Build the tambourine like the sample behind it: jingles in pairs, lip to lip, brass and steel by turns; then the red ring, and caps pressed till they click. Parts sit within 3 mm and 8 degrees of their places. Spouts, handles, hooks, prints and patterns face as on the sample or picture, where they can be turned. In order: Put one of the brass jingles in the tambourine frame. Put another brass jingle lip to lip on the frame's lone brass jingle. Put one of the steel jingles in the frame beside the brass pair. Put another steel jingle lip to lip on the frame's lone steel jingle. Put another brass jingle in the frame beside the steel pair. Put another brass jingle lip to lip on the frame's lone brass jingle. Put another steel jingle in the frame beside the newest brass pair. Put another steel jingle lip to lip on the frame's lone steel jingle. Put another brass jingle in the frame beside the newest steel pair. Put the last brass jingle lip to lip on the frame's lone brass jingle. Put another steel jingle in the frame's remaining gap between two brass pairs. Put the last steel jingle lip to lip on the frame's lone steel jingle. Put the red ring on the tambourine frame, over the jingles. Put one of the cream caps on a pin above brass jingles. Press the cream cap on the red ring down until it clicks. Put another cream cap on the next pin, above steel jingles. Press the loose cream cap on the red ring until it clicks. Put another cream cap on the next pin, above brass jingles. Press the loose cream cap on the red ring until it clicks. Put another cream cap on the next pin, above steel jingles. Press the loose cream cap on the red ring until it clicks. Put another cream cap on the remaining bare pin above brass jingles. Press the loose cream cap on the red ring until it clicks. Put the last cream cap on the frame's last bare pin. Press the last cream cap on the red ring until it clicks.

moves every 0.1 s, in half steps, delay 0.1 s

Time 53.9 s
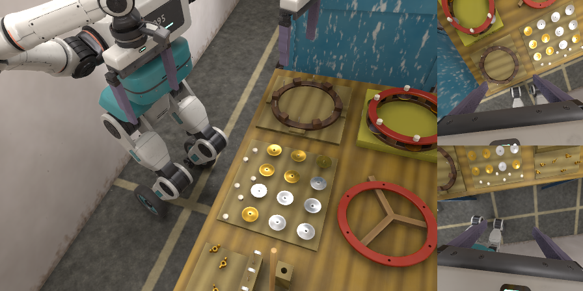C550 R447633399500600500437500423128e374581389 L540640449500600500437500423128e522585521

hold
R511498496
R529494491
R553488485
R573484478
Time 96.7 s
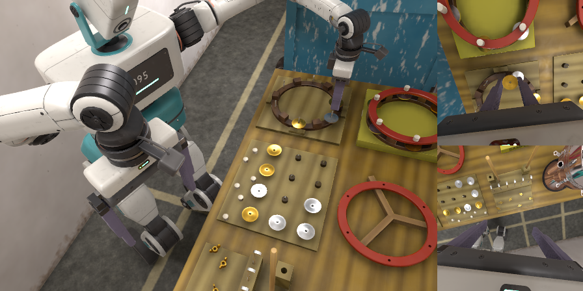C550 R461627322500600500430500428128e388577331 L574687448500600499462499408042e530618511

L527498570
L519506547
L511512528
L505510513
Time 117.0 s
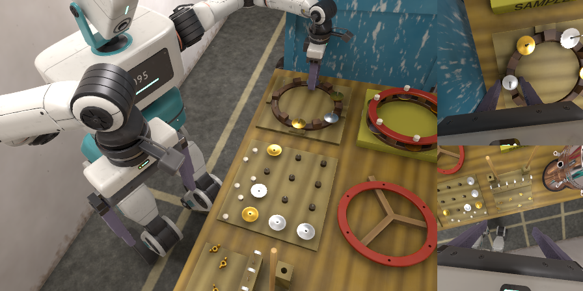C550 R461627322500600500430500428128e388577331 L564699483500600500462500408052e510637535

hold
hold
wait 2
L500478500
L499454498
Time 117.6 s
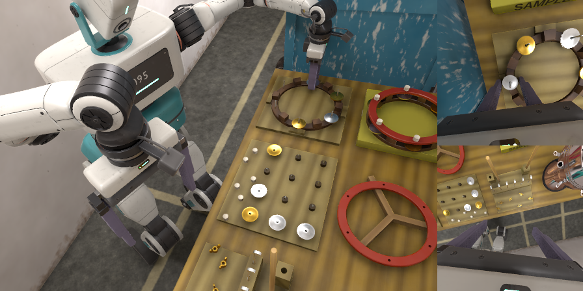C550 R461627322500600500430500428128e388577331 L563699483500600500462500408050e510637535

L495438487
L489438472
L480462443
L470490416
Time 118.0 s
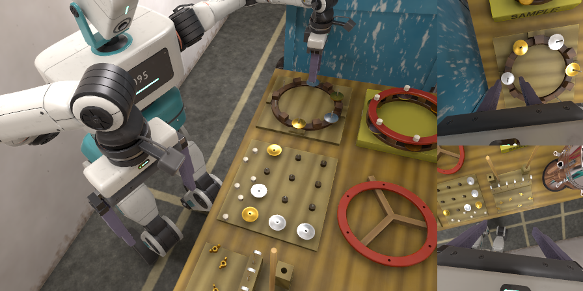C550 R461627322500600500430500428128e388577331 L562686478501600500462500408050e514634533

L465504403
L463504399500500500505
L465504398
L465504398e543452440
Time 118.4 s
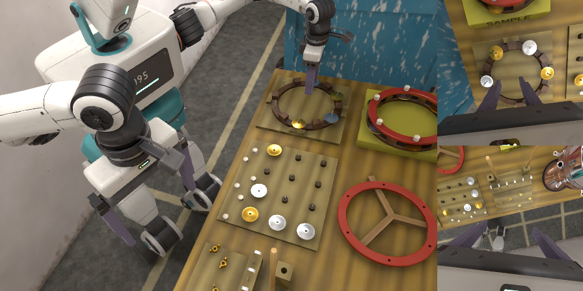C550 R461627322500600500430500428128e388577331 L554687457501600501462501408050e523625523

L465504398e542450431
L465502398e539454426
L463504399e535458419
L465504398e531464415
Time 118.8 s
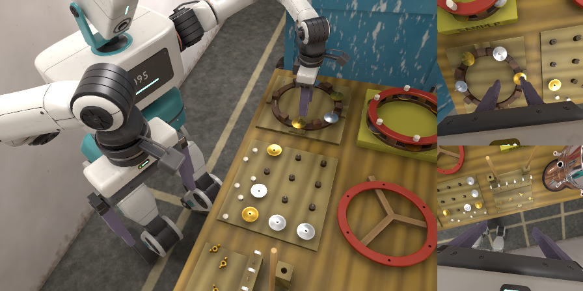C550 R461627322500600500430500428128e388577331 L546687435501600501462501408055e532615506

L465504398e525468409
L465504398e520470403
L465504398e513476404
L465504398e507484400
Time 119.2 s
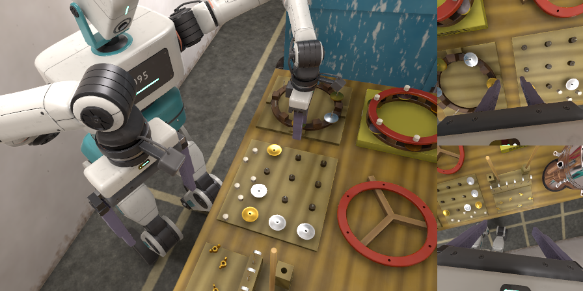C550 R461627322500600500430500428128e388577331 L539688413501600501462501408055e537608484

L465502398e501488402
L466502400e495492403
L465504398e487496402
L465504398e481500403
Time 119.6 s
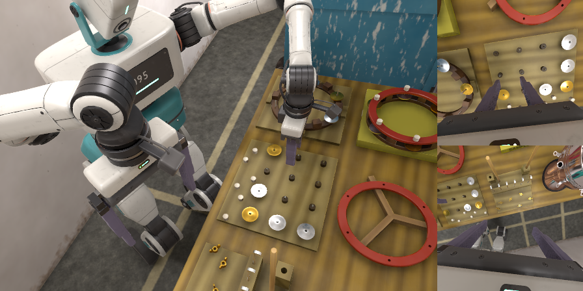C550 R461627322500600500430500428128e388577331 L531689391500600501462501408055e535606461

L465504398
L466504400
L464504401
L467504402
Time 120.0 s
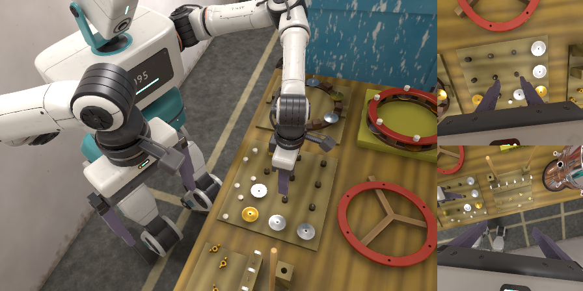C550 R461627322500600500430500428128e388577331 L523690369500600501462501408055e529609439

L472506415
L477512433
L487522459
L497528481
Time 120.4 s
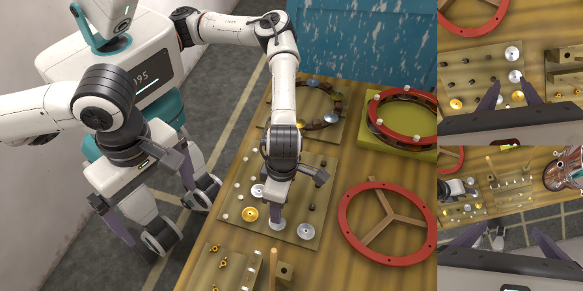C550 R461627322500600500430500428128e388577331 L517692352500600501462501408055e520613425

L502520495
hold
L500500500
hold
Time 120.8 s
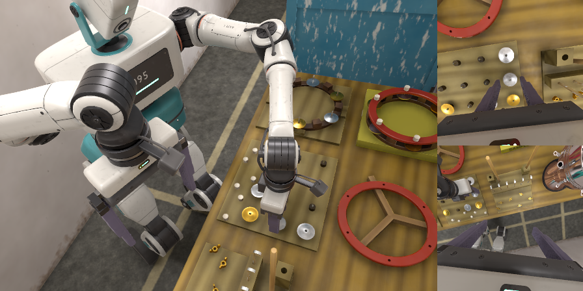C550 R461627322500600500430500428128e388577331 L517696351500600500462500408055e520615425

L500502500
L500512500
L501522502
L500526500
L500522500
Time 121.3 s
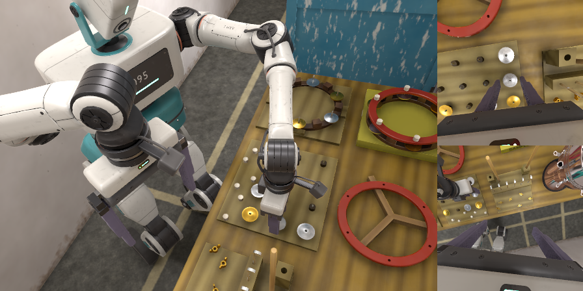C550 R461627322500600500430500428128e388577331 L517699351501600500462500408055e520617424

L500512500
hold
hold
L500500500500500500484
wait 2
